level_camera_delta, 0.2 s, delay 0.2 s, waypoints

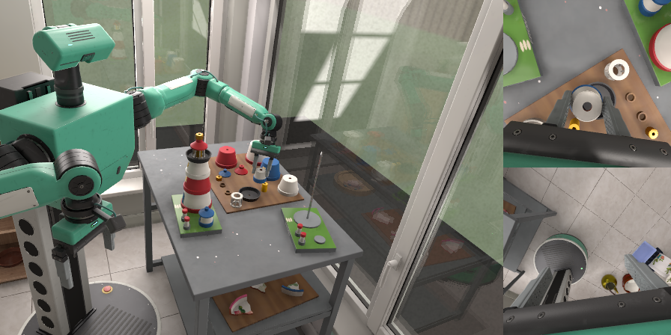R -266 588 585, 0 100 0, -37 0 -93, 110. L 123 796 1363, -11 94 -32, -96 -1 29, 46. Base. Camera 945, 5 50 87, 99 -11 0

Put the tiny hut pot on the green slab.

R500500500500500500500 L546454417500466500495 B500500500
